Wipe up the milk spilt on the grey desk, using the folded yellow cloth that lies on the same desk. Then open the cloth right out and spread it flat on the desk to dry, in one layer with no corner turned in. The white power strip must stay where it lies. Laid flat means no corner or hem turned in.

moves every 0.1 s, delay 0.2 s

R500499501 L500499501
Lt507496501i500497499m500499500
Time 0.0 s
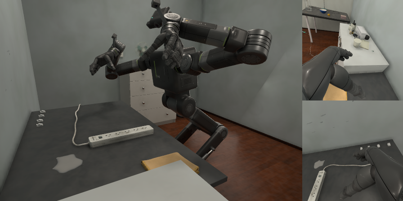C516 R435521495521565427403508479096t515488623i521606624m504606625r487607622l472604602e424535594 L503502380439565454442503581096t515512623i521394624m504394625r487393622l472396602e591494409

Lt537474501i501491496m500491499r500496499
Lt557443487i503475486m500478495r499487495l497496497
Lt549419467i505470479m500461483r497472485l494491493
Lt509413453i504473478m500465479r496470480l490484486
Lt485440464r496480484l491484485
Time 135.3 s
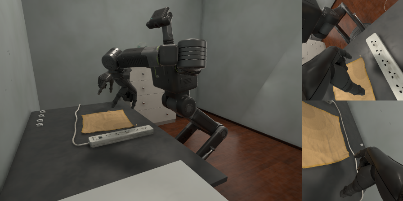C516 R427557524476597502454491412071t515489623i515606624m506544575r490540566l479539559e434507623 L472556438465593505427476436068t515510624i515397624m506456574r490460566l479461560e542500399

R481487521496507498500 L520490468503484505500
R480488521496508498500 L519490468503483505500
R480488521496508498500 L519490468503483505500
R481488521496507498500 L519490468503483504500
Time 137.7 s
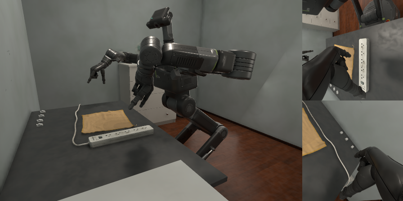C516 R410547542482598493435483426072t515488623i515606624m506544575r490540566l479539559e450510641 L488547408452587492473477406072t515512623i515395624m506456574r490460566l479461560e575508400

hold
hold
hold
hold
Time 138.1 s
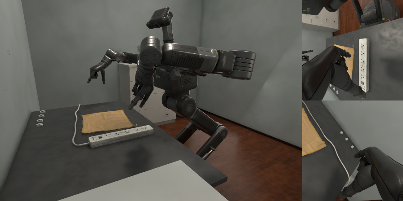C516 R410547542482598493435483426072t515488623i515606624m506544575r490540566l479539559e450510641 L488547408452587492473477406072t515512623i515395624m506456574r490460566l479461560e575508400

done
